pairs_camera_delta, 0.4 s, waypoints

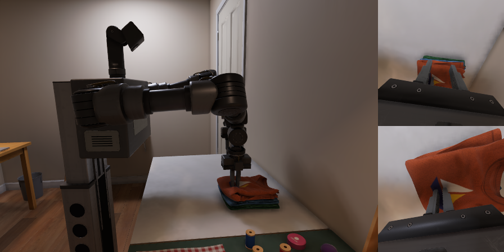R 191 237 867, 1 97 24, 100 -3 7, 10. L 210 125 985, 3 99 10, 100 -3 -1, 44. Base. Camera 468, -2 -98 -18

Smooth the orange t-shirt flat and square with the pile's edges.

R: position x=+0 y=+7 z=+1 | L: position x=+0 y=+0 z=+0 | base forward=+0 left=+0 turn_left=+0.0
